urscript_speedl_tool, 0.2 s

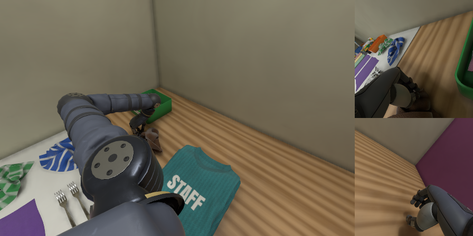R 476 508 -203, 25 97 8, 91 -26 32, 28, tips 15 25 124, 21 69 126, 4 69 125, -13 69 122, -28 71 109. L -210 557 565, 5 100 1, 97 -5 22, 0, tips 16 -37 124, 22 -50 125, 2 -48 126, -13 -47 122, -28 -49 109. Base. Head 63 39. Camera 596, 0 63 78, 100 0 0

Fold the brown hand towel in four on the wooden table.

speedl(in_tool([0.000, 0.000, 0.000, 0.00, 0.00, 0.00]), a=5) # right
rq_move(180) # right
set_thumb([0.000, 0.000, 0.000]) # right
set_index([0.000, 0.000, 0.000]) # right
set_middle([0.000, 0.000, 0.000]) # right
set_ring([0.000, 0.000, 0.000]) # right
set_little([0.000, 0.000, 0.000]) # right
speedl(in_tool([-0.007, 0.015, -0.062, -0.02, -0.01, 0.17]), a=5) # left
rq_move(255) # left
set_thumb([0.000, 0.000, 0.000]) # left
set_index([0.000, 0.000, 0.000]) # left
set_middle([0.000, 0.000, 0.000]) # left
set_ring([0.000, 0.000, 0.000]) # left
set_little([0.000, 0.000, 0.000]) # left
set_base([0.000, 0.000, 0.00])
set_head([0.00, 0.00])
